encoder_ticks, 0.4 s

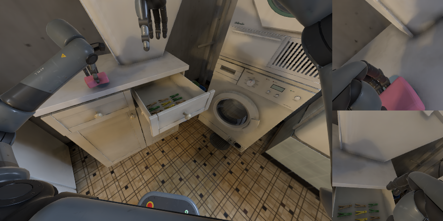R joints 117 33 -61 71 -100 100 -118, 513 103 419, 0 0 -100, 100 0 0, 96, tips 17 -13 122, 29 106 124, 6 107 125, -18 107 121. L joints 34 74 -15 110 50 -99 65, 583 419 228, -2 1 -100, -79 -62 1, 47, tips 17 -11 124, 26 -75 125, 6 -73 124, -15 -70 122. Torso joints 452. Camera 129 9 522, 67 8 -74, 12 -99 0
3384,2429,1350,2858,910,3181,702,96,17,-13,122,29,106,124,6,107,125,-18,107,121,2440,2887,1880,3304,2619,926,2783,47,17,-11,124,26,-75,125,6,-73,124,-15,-70,122,452

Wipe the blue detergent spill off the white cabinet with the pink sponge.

3383,2429,1350,2858,910,3181,702,96,17,-13,122,29,106,124,6,107,125,-18,107,121,2428,2877,1873,3312,2609,936,2792,33,17,-17,123,26,-73,125,6,-72,124,-15,-67,121,452
